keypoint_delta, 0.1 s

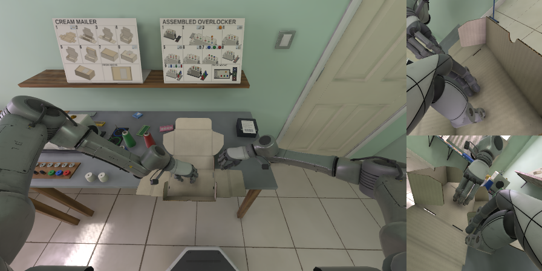R 107 634 391, -35 94 0, -94 -35 4, 0, tips 17 42 134, 25 59 135, 6 58 135, -12 59 132. L -84 669 338, 1 100 10, -100 1 -2, 31, tips 15 -27 134, 25 -74 135, 6 -74 135, -11 -75 131. Base. Head 0 46. Camera 1448, 0 72 70, 100 0 0

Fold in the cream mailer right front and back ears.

R467463561545505465543513465t501504500i500496500m500496500r500497500 L500512501503499500494499500t501497499i500493501 B500500500
